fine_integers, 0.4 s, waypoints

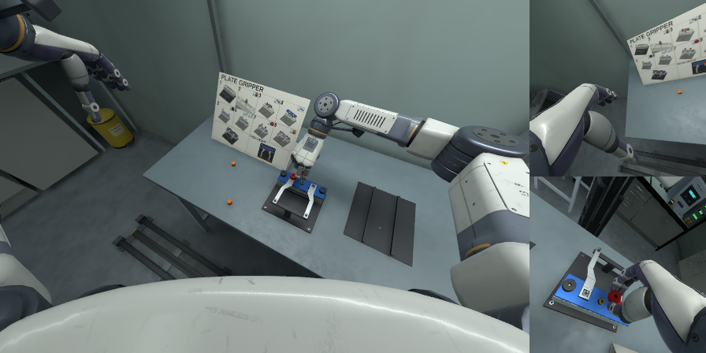R 490 -134 129, 1 1 -100, -84 55 0, 17, tips 15 31 124, 24 64 125, 6 63 126, -10 43 56, -22 42 51. L 472 337 412, 0 0 -100, -100 0 0, 96, tips 15 12 123, 21 -106 124, 4 -106 125, -13 -107 122, -28 -104 102. Camera 122 1 627, 58 1 -82, 1 -100 0
49012,-13421,12887,-14895,27509,103,1713,1542,3107,12443,2401,6365,12546,646,6275,12557,-1009,4313,5582,-2198,4190,5092,47230,33664,41248,22223,-22194,8,9600,1504,1198,12309,2111,-10566,12424,401,-10619,12530,-1256,-10691,12154,-2814,-10437,10222

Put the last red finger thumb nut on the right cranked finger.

46812,-17216,12783,-18446,25413,42,227,1621,4533,12053,2284,5687,12363,615,5485,12258,-1021,4342,5568,-2160,4189,5086,47223,33671,41280,22220,-22199,0,9600,1503,1198,12309,2112,-10566,12424,401,-10619,12530,-1256,-10691,12154,-2815,-10437,10222
